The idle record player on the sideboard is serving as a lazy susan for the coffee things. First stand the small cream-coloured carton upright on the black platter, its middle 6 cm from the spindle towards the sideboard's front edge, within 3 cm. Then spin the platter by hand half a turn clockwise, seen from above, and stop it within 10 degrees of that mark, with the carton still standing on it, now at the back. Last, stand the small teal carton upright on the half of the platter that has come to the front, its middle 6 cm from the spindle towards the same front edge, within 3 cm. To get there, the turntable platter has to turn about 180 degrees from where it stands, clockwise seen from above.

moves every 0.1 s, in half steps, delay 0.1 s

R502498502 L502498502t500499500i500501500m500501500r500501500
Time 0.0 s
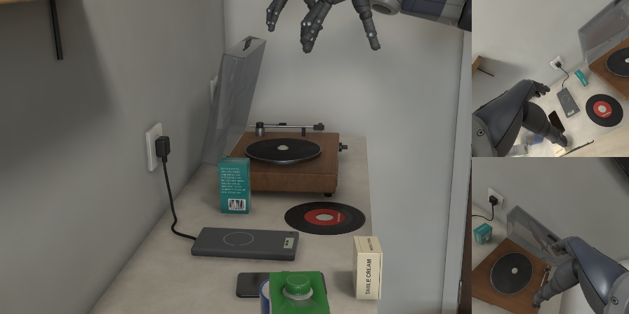C518 R535536615500600500402500521096t515488623i521606624m504606625r487607622l472604602e606521663 L545535513500600500598500480096t515512623i521394624m504394625r487393622l472396602e609529457

R503488504 L503506495t500491501i500509501m500509500r500509500l500507504
R505474503 L504520483t500488501i500513501m500512500r500512500l500509505
R506456511 L506540469t500485501i500513501m500512500r500512500l501509504
R509440521 L506556455t500495500i500502500m500506500l501506503
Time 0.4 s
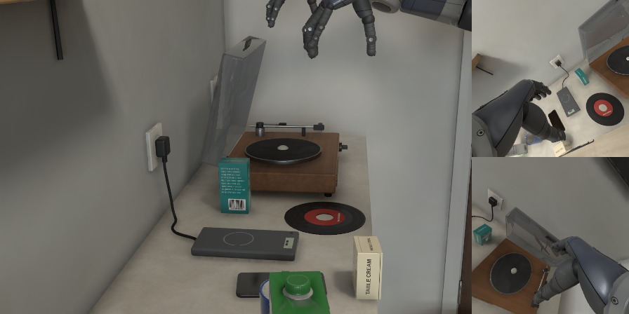C518 R536530616500600500402500521096t515488623i521606624m504606625r487607622l472604602e606518662 L545539509500600500598500479078t515499624i521408626m504406625r488405622l472405607e612533455

R511436535 L504568445500498500500t500487500i500506500m500504500r500507500l500505502e543562478
R513440549e511482505 L506574441t500496500i500503500m500504500r500504500l500504502e550562481
R514450559e509494509 L506578439500498500500i500504500m500505500r500503500e555566486
R515460563e506504511 L506578439t500489499i500506500m500504500
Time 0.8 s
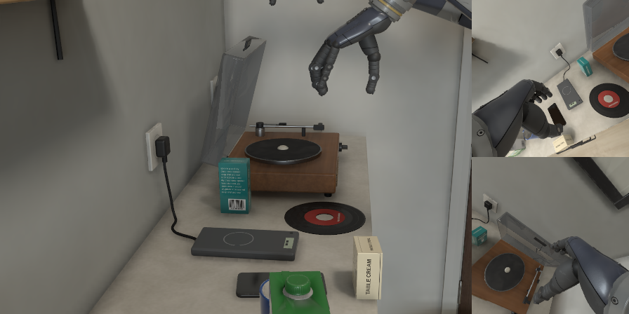C518 R538518625500600500402500521096t515488623i521606624m504606625r487607622l472604602e608514663 L546556496500600500598500481065t515492625i521412626m504411625r488411622l473410609e623547451

R514470555e503508510 L506576439498498500500t500502500i500501500m500502500r500501500
R510482543e501508506 L506578439498496502500t500504500
R508490525e501508504 L504578439
L506578439500498500500
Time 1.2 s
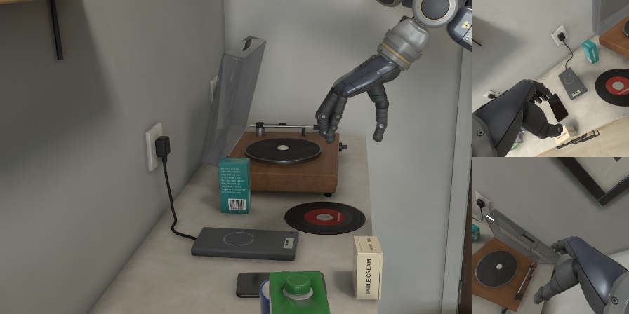C518 R539513634500600500402500521096t515488623i521606624m504606625r487607622l472604602e609515665 L546573483500600500598500482064t515493624i521413626m504413625r488412622l473412609e634561451

L506580441
L504582443500498500500
L503578449e530542516
L504574457498498500500e526534515
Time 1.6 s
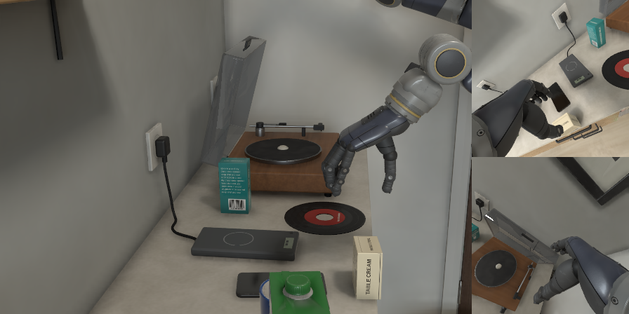C518 R539513634500600500402500521096t515488623i521606624m504606625r487607622l472604602e609515665 L547591470500600501599500483065t515493624i521413626m504413625r488412622l473412609e642572454

L504562471e518528514
L504544483
L503524495
L502508500
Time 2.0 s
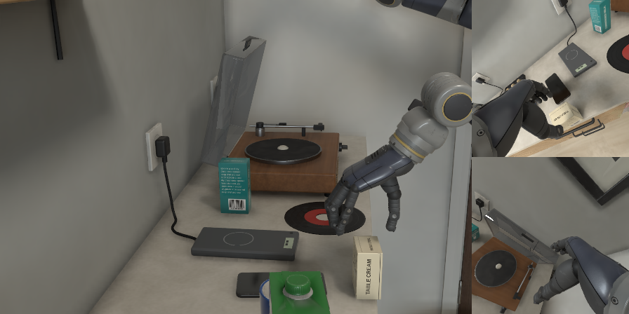C518 R539513634500600500402500521096t515488623i521606624m504606625r487607622l472604602e609515665 L547602465500600500599500484065t515493624i521413626m504413625r488412622l473412609e645577457

hold
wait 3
R505498503 L504496501
R507498505 L505496503
L505496503
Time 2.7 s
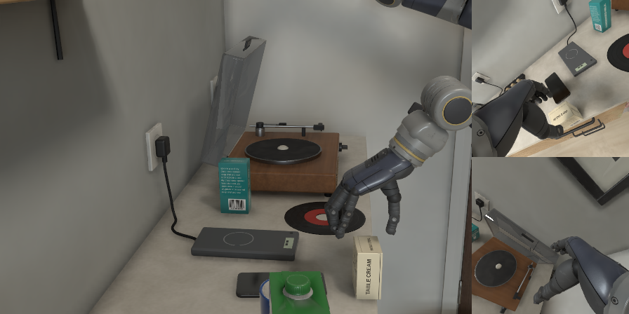C518 R540513634500600500402500521096t515488623i521606624m504606625r487607622l472604602e609515665 L547602465500600500599500484065t515493624i521413626m504413625r488412622l473412609e645577457

hold
hold
L502500502t500499500m500501500r500501500
L502514502t500498500r500504500l500503500
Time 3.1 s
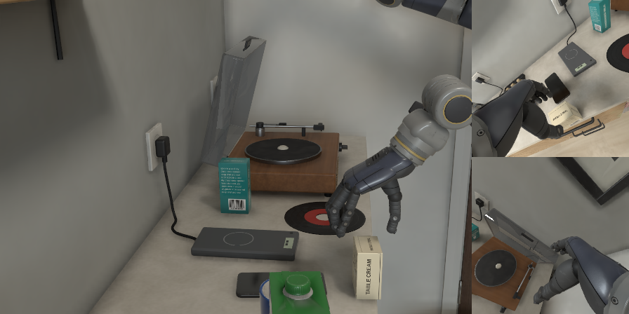C518 R540513635500600500402500521096t515488623i521606624m504606625r487607622l472604602e609515665 L547602465500600500599500484065t515493624i521413626m504413625r488412622l473412609e645577457

L502532502t500493500i500502500m500502500l500503500
L504550501t500499500i500499500m500501500l499501499
L502560502500500502500t500494500i500503500m500502500l499498499
L502550502t500501500m500502500l499495498e508522515
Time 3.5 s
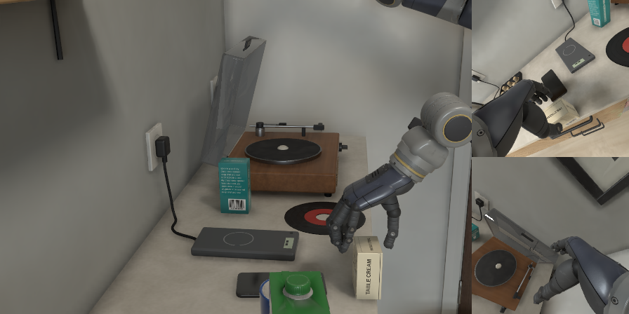C518 R540513635500600500402500521096t515488623i521606624m504606625r487607622l472604602e609515665 L547612466500600500599500484059t515489624i521414626m504415625r488416622l473418611e647583460

L504534501t500496500i500501500m500501500l499497498
L504516501500500500500t500502500i500501500m500501500l499497498
hold
L500498502
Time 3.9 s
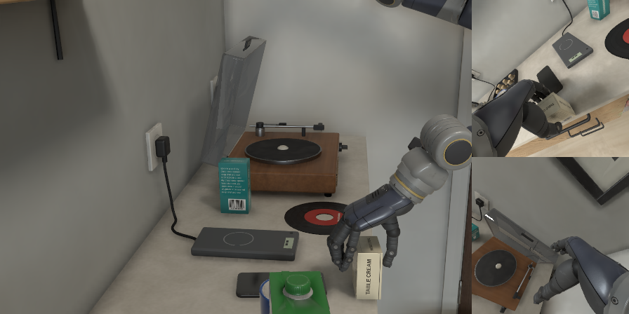C518 R540513635500600500402500521096t515488623i521606624m504606625r487607622l472604602e609515665 L548617466500600500599500484057t515488625i521416626m504417625r488416622l473418611e648584462

Lt500496500i500503500m500504500r500504500l499495498
Lt500488500i500511500m500512500r500512500l499503498
Li500511500m500512500r500512500
Lt500489500i500512500m500512500r500512500l499504498
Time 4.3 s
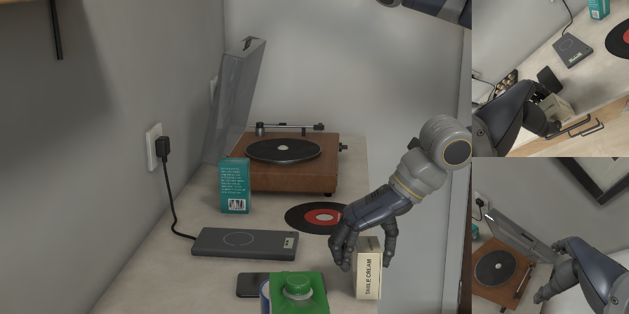C518 R540513635500600500402500521096t515488623i521606624m504606625r487607622l472604602e609515665 L547617466500600500599500484040t515481625i521425626m504427626r488426622l473421610e648584462

Lt500500499i500501500m500500499r500505500l500508499
Lt500496499i500502499m500499499r500501500
Lt500489497i500504498m500500498r500502499
Lt501486497i500506498m500502499
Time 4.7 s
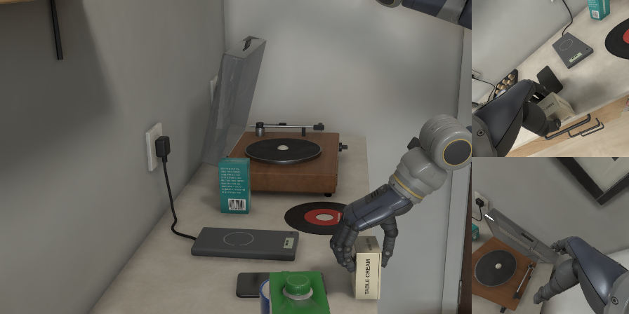C518 R540513635500600500402500521096t515488623i521606624m504606625r487607622l472604602e609515665 L547617466500600500599500484037t515480624i521428625m504428625r488430622l473429609e648584462

hold
Lt500487498i500508499m500504500r500502500l500502500
hold
Ll500502500
hold
L502494502
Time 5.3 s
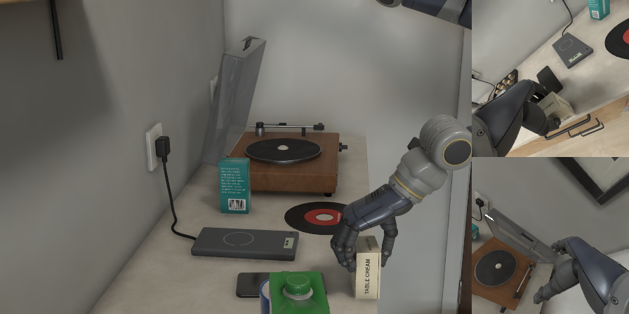C518 R540513635500600500402500521096t515488623i521606624m504606625r487607622l472604602e609515665 L547617466500600500599500484035t516478624i521428625m504429625r487430622l473431609e648584462

L502478502
L503458504
L502434516
L500416532e481464476
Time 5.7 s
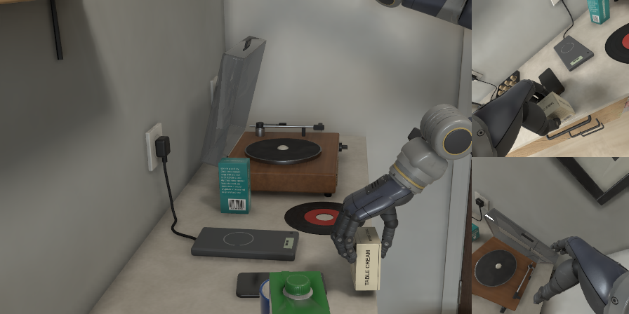C518 R540513634500600500402500521096t515488623i521606624m504606625r487607622l472604602e609515665 L547609467500600500599500484035t516478624i521428625m504429625r487430622l473431609e647582460

L500418559e475464477
L499430579e467470482
L497446591500502500500e458478490
L498458599t499487497r500503499e453482494
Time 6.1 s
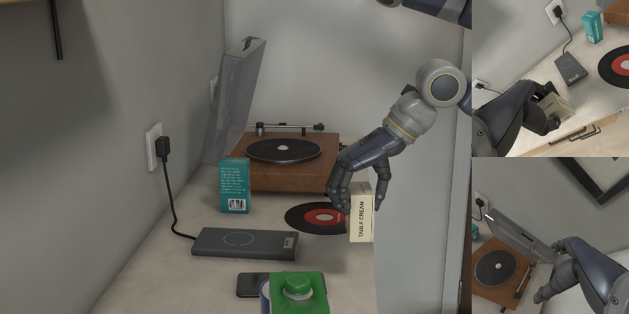C518 R540513635500600500402500521096t515488623i521606624m504606625r487607622l472604602e609515665 L547594482500600500599500483035t516478624i521428625m504429625r487430622l473431609e640575456

L498468603e445484500
L499478607e438486505
L497484607500502500500e433488509
L497488607e427488514
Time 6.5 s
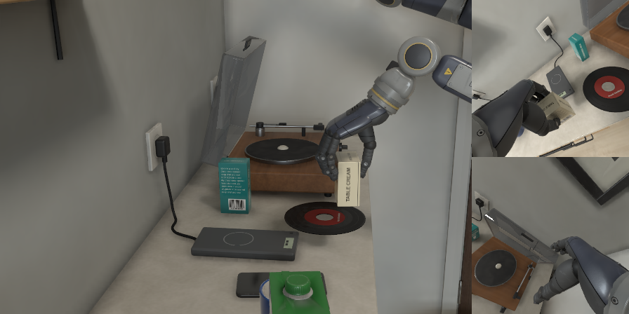C518 R540513635500600500402500521096t515488623i521606624m504606625r487607622l472604602e609515665 L546589505500600500598500483035t515478624i521428625m504429625r487430622l473431609e627572457

L497492609502502500500e422488523
L497496609e417488530
L497496607e414488538
L499496607500502500500e414488548
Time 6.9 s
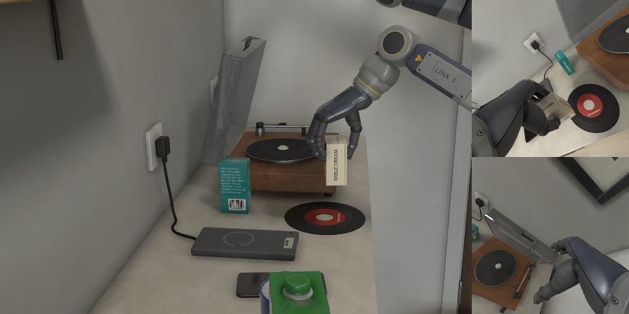C518 R540513635500600500402500521096t515488623i521606624m504606625r487607622l472604602e609516665 L544589529500600501598500482035t515478624i521428625m504429625r487430622l473431609e610569463

L499498607e415486558
L497498607e418484564
L497498607500502502500e423484571
L499498607e428484581
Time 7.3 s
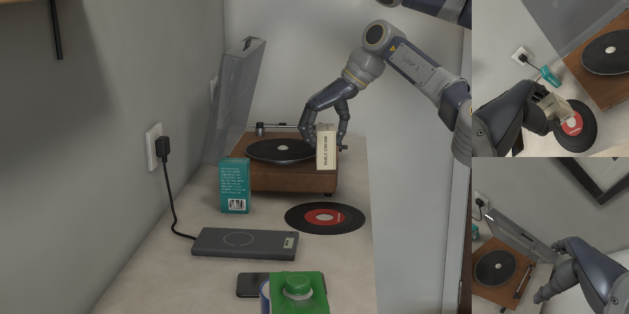C518 R540513635500600500402500521096t515488623i521606624m504606625r487607622l472604602e609515666 L543589552500600500598500481035t515478624i521428625m504429625r487430622l473431609e592566477

L499498607e435484584
L497496607e442482589
L497496607500502500500e450482592
L499498607e459484595
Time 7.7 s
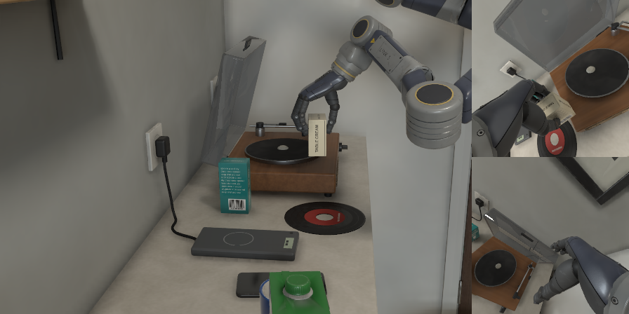C518 R540513635500600500402500521096t515488623i521606624m504606625r487607622l472604602e609515666 L542589576500600500598500480035t515478624i521428625m504429625r487430622l473431609e579562496

L499500605e467484595
L499502605e476488592
L498506599e484486589
L498512587
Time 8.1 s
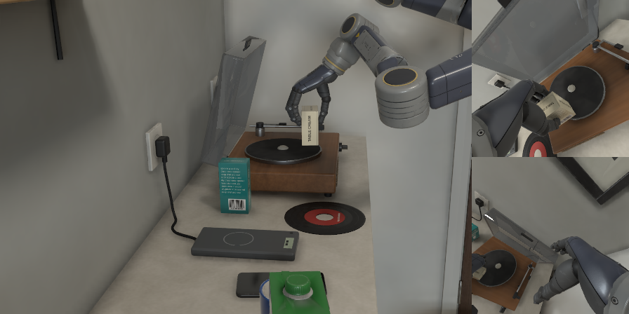C518 R540513635500600500402500521096t515488623i521606624m504606625r487607622l472604602e609515666 L541590599500600500598500479035t515478624i521428625m504429625r487430622l473431609e574559517

L500518561t498487498m500504499r501503499
L501518534502502502500
L502510512
L502502500
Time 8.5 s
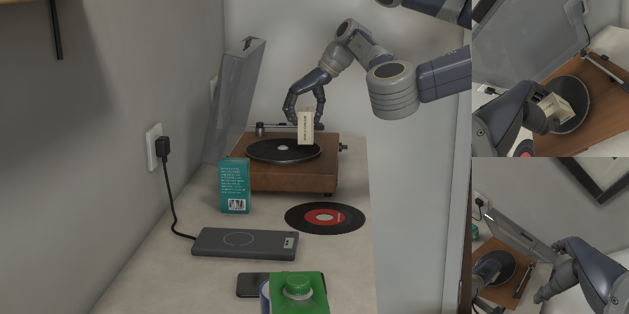C518 R540513635500600500402500521096t515488623i521606624m504606625r487607622l472604602e609515666 L541593608500600500598501479035t514479625i521429625m504429625r488430622l473431609e574559525

L502498498500500500500
hold
Lt500486497i499506499r500502499
hold
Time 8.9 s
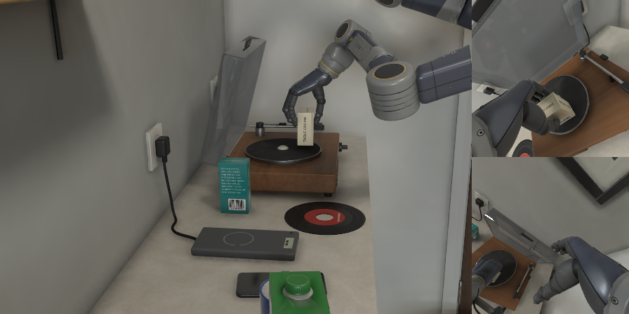C518 R540513635500600500402500521096t515488623i521606624m504606625r487607622l472604602e609515666 L541594608500600500598500479035t514479625i521429625m504429625r488430621l473431609e574559525

hold
L501498496
L501498494
hold
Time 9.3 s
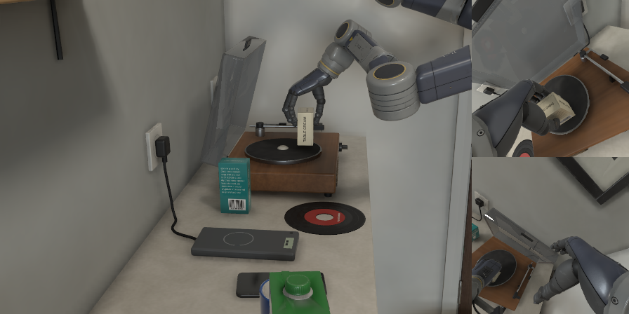C518 R540513635500600500402500521096t515488623i521606624m504606625r487607622l472604602e609515666 L541594608500600500598500479035t514479625i520428625m504429625r488430621l473431609e574559525

hold
hold
L502508500
L502516500502500500500t501487497m500504498r500501500
L502518500
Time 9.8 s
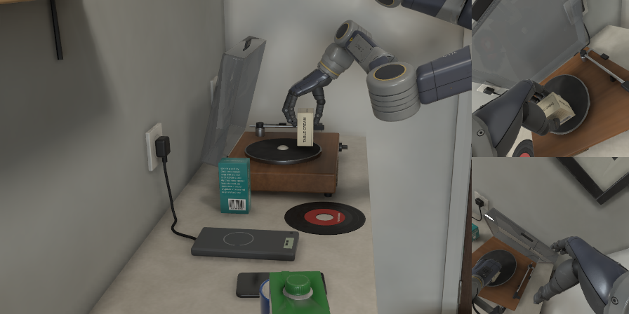C518 R540513635500600500402500521096t515488623i521606624m504606625r487607622l472604602e609515666 L541595608500600500598500479035t514479625i520428625m504429625r488430621l473431609e574561524

L502512498502498500500
L502508498
L502504498502500500500
hold
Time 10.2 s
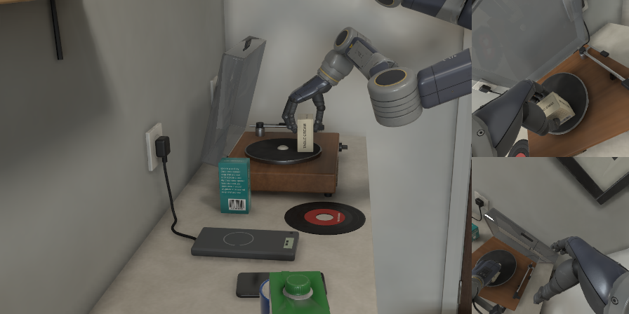C518 R540513635500600500402500521096t515488623i521606624m504606625r487607622l472604602e609515666 L541598608500600502598500479035t515478624i520428625m504429624r488430621l473431609e575562524

hold
hold
Lt500494499i500503500m500502500r500501500
Lt500499500i500500501m500500501r500500501
Lt500501500i500499500m500498500r500498500l500498500
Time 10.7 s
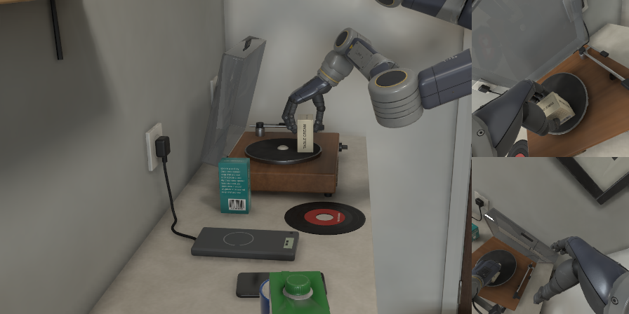C518 R540513635500600500402500521096t515488623i521606624m504606625r487607622l472604602e609515666 L541598608500600502598500479036t515479624i520427626m504428625r488429622l473431609e575562524

Lt500502500i500497500m500497500r500497500l500497500
Lt500503499i500496499m500496499r500496499l500495500
L502500500t500507500i500493500m500494500r500492500l500490500
Lt500506500i500495499
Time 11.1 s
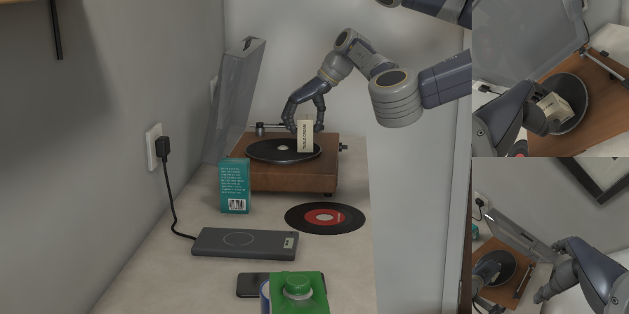C518 R540513635500600500402500521096t515488623i521606624m504606625r487607622l472604602e609515666 L541598608500600502598500479045t515483624i520422626m504424625r487424621l473425609e575563524

Ll500493500
Lt500501500i501500500
Lm500499500
L504490497t500507500i500493500m500491500r500492500l500492500
L504474497t500508500i500491500m500490500r500490500
